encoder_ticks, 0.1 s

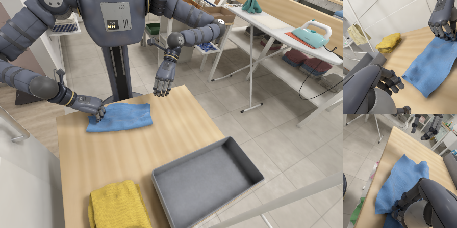R joints 33 58 -40 111 92 -68 -39, 434 -201 821, -6 5 -100, 23 97 4, 0, tips 16 41 124, 22 51 126, 5 47 125, -12 47 122, -28 49 109. L joints 69 53 -79 131 48 -55 46, 453 73 897, 9 -16 -98, -76 62 -17, 35, tips 15 -22 124, 21 -72 125, 4 -71 126, -12 -72 121, -28 -74 110. Torso joints 626. Base. Camera 929 -160 1389, -52 36 -77, 44 89 12
2427,2708,1590,3317,3092,1271,1599,0,16,41,124,22,51,126,5,47,125,-12,47,122,-28,49,109,2834,2651,1150,3536,2592,1421,2577,35,15,-22,124,21,-72,125,4,-71,126,-12,-72,121,-28,-74,110,626,0,0,2048

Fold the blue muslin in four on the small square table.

2431,2717,1598,3323,3102,1265,1602,0,21,81,100,18,26,113,5,37,119,-12,47,122,-28,49,109,2834,2651,1150,3536,2591,1420,2577,34,15,-22,124,21,-72,126,4,-72,126,-12,-72,121,-28,-74,110,626,0,0,2048
